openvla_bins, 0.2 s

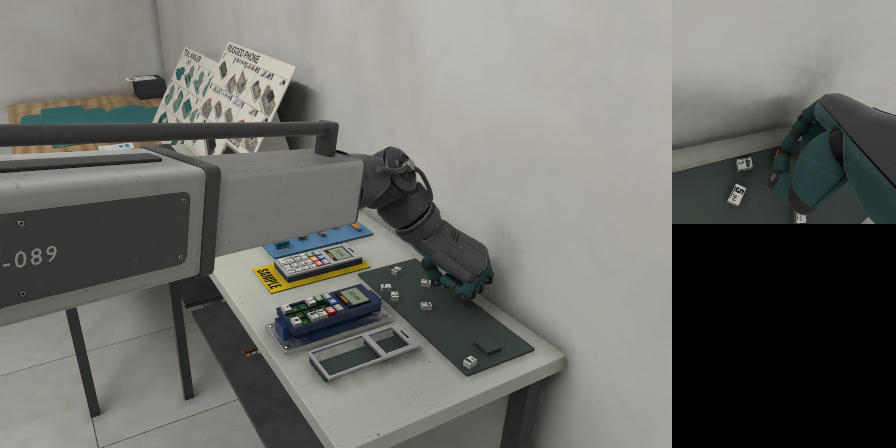R 184 101 858, 5 78 63, 96 14 -25, 0, tips 18 37 104, 20 56 103, 6 35 81, -8 30 74, -18 31 66. Base. Camera 479, 1 -90 -43

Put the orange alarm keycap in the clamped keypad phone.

122 123 121 128 88 112 0 128 129 128 128 128 128 128 128 126 128 128 126 129 128 126 128 128 128
